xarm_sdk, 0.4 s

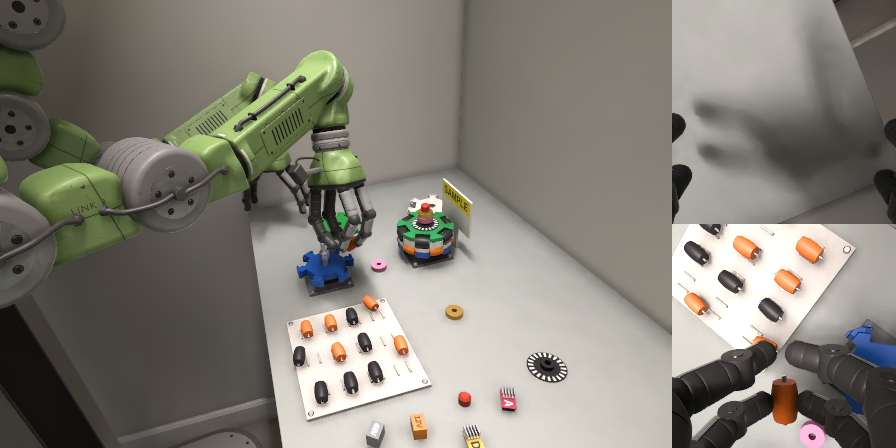R 461 -38 121, -8 -34 -94, -52 82 -25, 4, tips 18 -12 145, 18 9 144, -18 15 146, -18 -15 146. L 412 297 47, 0 0 -100, -81 58 0, 123, tips 18 70 147, 18 -69 147, -18 -69 147, -18 69 147. Base. Camera 285 -613 513, 24 83 -51, 94 -33 -10
right.set_servo_cartesian([460.8, -38.4, 121.2, -165.2, -13.9, -151.0])
right.set_gripper_position(30)
right.move_thumb(18.4, -11.6, 145.5)
right.move_index(18.4, 8.9, 144.0)
right.move_middle(-18.4, 14.8, 146.2)
right.move_ring(-18.4, -14.7, 146.2)
left.set_servo_cartesian([411.6, 296.7, 46.9, -179.9, -0.2, -125.4])
left.set_gripper_position(826)
left.move_thumb(18.4, 69.5, 146.7)
left.move_index(18.4, -69.0, 147.0)
left.move_middle(-18.4, -69.4, 147.1)
left.move_ring(-18.4, 69.1, 146.6)
base.move(0.0, 0.0, 0.0)

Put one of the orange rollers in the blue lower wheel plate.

right.set_servo_cartesian([450.9, 67.8, 115.0, -159.1, -13.0, -176.0])
right.move_thumb(18.4, -11.5, 145.4)
right.move_index(18.4, 8.9, 144.7)
right.move_middle(-18.4, 8.8, 144.3)
right.move_ring(-18.4, -9.0, 144.7)
left.set_servo_cartesian([411.8, 297.4, 46.5, -179.9, -0.3, -125.4])
left.set_gripper_position(824)
left.move_thumb(18.4, 69.4, 146.8)
left.move_index(18.4, -68.9, 147.1)
left.move_ring(-18.4, 69.5, 146.6)
base.move(-0.1, -0.1, 0.0)
